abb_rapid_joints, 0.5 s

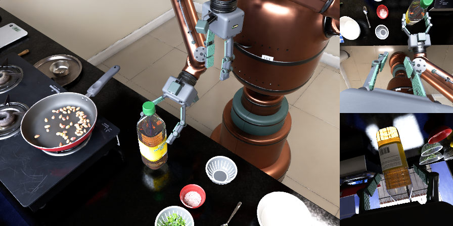R joints 127 34 -122 97 -131 49 -65, 750 -35 144, 86 4 -51, -5 100 0, 109. L joints 120 48 -72 86 119 -105 -127, 589 71 362, 0 0 -100, -27 -96 0, 56. Torso joints 340. Camera 1183 440 924, -49 -46 -74, -66 75 -3
T_ROB_R: MoveAbsJ [127.0,34.2,-122.1,96.7,-130.7,48.9,-64.9], vmax, fine, tool0;
T_ROB_R: g_MoveTo 109.5;
T_ROB_L: MoveAbsJ [120.1,48.0,-71.8,85.6,119.1,-105.0,-126.9], vmax, fine, tool0;
T_ROB_L: g_MoveTo 56.4;
Set_torso [340.3];

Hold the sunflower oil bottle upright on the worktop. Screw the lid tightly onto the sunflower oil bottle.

T_ROB_R: MoveAbsJ [137.7,39.9,-120.6,111.4,-125.0,54.6,-63.2], vmax, fine, tool0;
T_ROB_L: MoveAbsJ [121.0,48.0,-73.0,85.4,119.7,-104.5,-127.3], vmax, fine, tool0;
Set_torso [339.4];
